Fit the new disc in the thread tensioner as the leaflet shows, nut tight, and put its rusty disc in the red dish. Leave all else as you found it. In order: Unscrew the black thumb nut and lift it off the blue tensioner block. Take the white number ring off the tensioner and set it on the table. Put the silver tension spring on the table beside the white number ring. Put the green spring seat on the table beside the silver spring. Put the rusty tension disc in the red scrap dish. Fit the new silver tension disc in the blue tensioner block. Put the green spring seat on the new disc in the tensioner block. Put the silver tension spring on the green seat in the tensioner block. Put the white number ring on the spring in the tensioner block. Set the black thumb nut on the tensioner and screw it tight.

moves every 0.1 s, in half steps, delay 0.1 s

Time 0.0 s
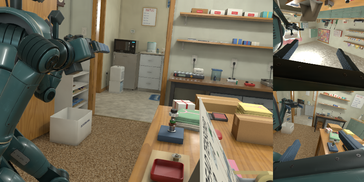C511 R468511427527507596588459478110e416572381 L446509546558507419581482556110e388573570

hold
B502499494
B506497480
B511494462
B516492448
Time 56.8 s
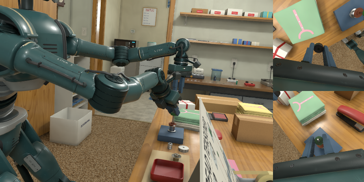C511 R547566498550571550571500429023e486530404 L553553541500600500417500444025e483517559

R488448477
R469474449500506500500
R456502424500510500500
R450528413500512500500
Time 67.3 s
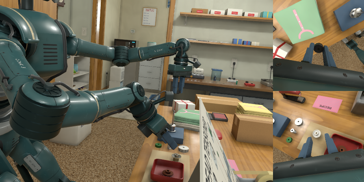C511 R536575436563573527540500408036e462531357 L553553541500600500417500444025e483517559

R505506507500498500500
hold
R500500500
R502502500500500500490
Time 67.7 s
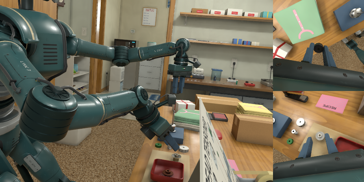C511 R538577439562573529542500409036e464532360 L553553541500600500417500444025e483517559

R514514503
R523524509
R523528509
R519524508
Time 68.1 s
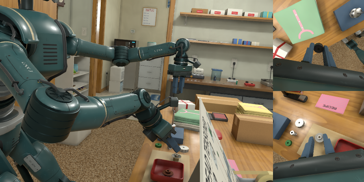C511 R540580440562573529542500409026e465534361 L553553541500600500417500444025e483517559

R513518505
R507514504
R504508501
hold
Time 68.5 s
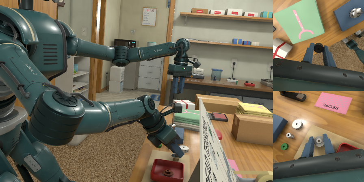C511 R543584441562573529542500409026e466536364 L553553541500600500417500444025e483517559

R500502500
R500502500500500500474
hold
hold
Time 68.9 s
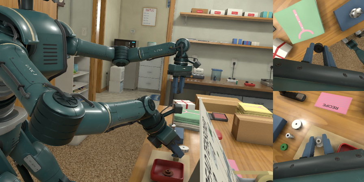C511 R544584441562573529542500409018e466536364 L553553541500600500417500444025e483517559

hold
hold
hold
R500482502
R500462508e510478500
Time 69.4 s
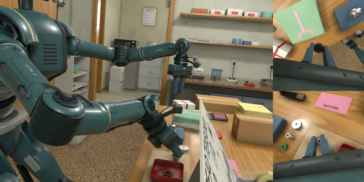C511 R543584441562573529542500409013e466536364 L553553541500600500417500444025e483517559

R502450531500494500500
R501450555500490500500
R503448576500486500500
R506446585500484500500
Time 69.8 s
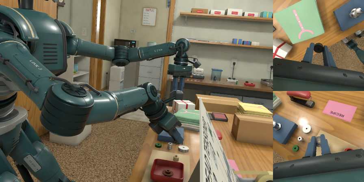C511 R544575447561573531545500411013e470532367 L553553541500600500417500444025e483517559

R505446591500482500500
R505448591500482500500e541476561
R504450593500482500500e538474565
R504456595500482498500e535472568
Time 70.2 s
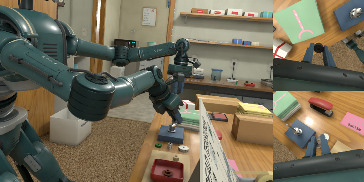C511 R545562469556573539557500418013e479528379 L553553541500600500417500444025e483517559

R503466598500484498500e530480575
R503478598500484500500
R503492588502486500500
R502502574502488500500
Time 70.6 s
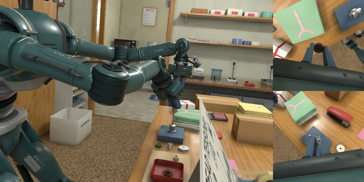C511 R546556490550573546567500426013e486523395 L553553541500600500417500444025e483517559

R501514547500492498500
R502518523
R501514506
R500506502
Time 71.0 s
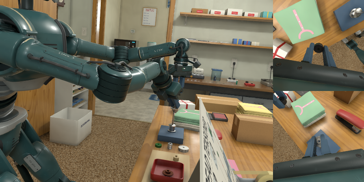C511 R547559499549573548571500429013e488524404 L553553541500600500417500444025e483517559

hold
hold
R500502498
R500504498
R500506498
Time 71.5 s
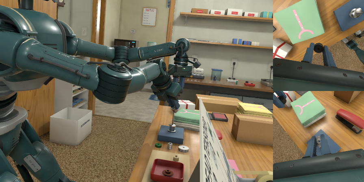C511 R547559499549573548570500429013e487525405 L553553541500600500417500444025e483517559

R502506498
R502506500
R500508500
hold
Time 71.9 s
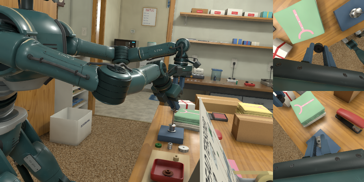C511 R547560499549573548571500429013e487525405 L553553541500600500417500444025e483517559

hold
hold
R500504502495500507500
R502508502489500512500
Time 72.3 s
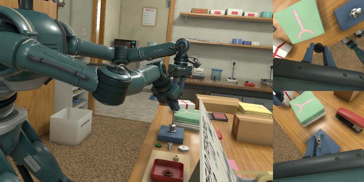C511 R547561499549573548571500429013e487526405 L553553541500600500417500444025e483517559

R501508504490500510500
R502508502
R502512502
R502512502502500498500
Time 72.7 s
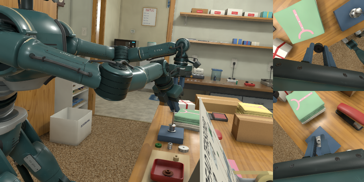C511 R547563499544579544570501429013e488524408 L553552541500600500417500444025e483517559

hold
hold
hold
R500504500505500495500
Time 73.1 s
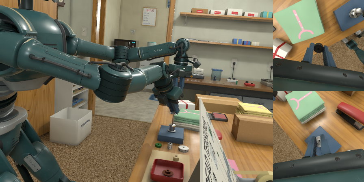C511 R547564499544578544570501429013e488525408 L553553541500600500417500444025e483517559

R500510500508500491500
R498520500508500491500
R498528500505500495500
R498538500
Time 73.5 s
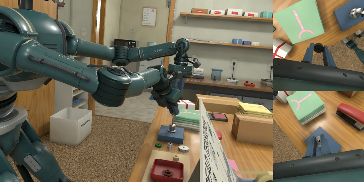C511 R547566499548574547570500429013e487527406 L553553541500600500417500444025e483517559

R498540500
R500532500
R500522500
hold
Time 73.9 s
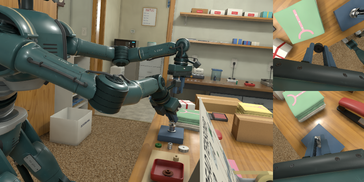C511 R547574499548573548570500429013e485532406 L553553541500600500417500444025e483517559

R500502500500500498523
hold
hold
hold
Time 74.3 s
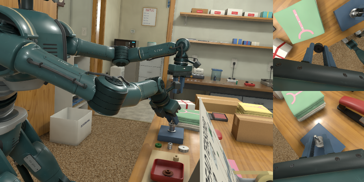C511 R547575499549573548570500429028e485532406 L553553541500600500417500444025e483517559

hold
hold
R488482487
R476466475500502500500
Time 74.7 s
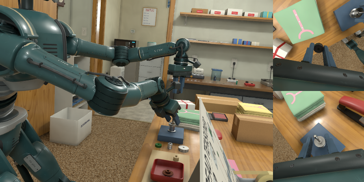C511 R546575498549573548570500429036e485532406 L553553541500600500417500444025e483517559

R470458466500504500500
R467464459500504502508
R462486446500504502500
R458512435500506502500e479506429
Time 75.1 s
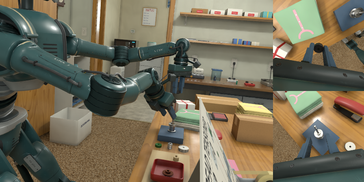C511 R540567490550573547568500427043e485530397 L553553541500600500417500444025e483517559

R455532426500506500500e472514425
R456540424500506500500
R459546429500506502500
R467546440500506502500
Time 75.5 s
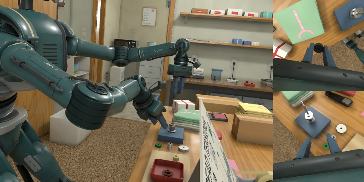C511 R530574475552573545565500424044e478533381 L553553541500600500417500444025e483517559

R481546462500504500500
R495540483500502500500
R503524495
R502510500
